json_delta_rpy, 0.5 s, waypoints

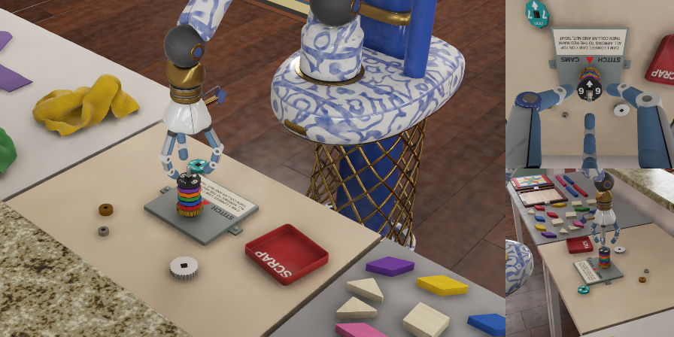R 524 9 130, 1 0 -100, 50 87 0, 57, tips 0 -37 146, 32 19 146, -31 18 146. Base. Camera 1387 925 980, -62 -54 -56, -66 75 2

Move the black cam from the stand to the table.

{"arm": {"position": {"x": -0.2, "y": -0.2, "z": -30.1}, "rotation": {"roll": 0.1, "pitch": -0.4, "yaw": 0.0}, "grip": 0.29, "thumb": {"thumb_x": 0.0, "thumb_y": 7.6, "thumb_z": 0.0}, "index": {"index_x": -8.3, "index_y": -4.4, "index_z": 0.0}, "middle": {"middle_x": 7.2, "middle_y": -3.7, "middle_z": 0.0}}, "base": {"forward": -0.1, "left": 0.0, "turn_left": 0.0}}
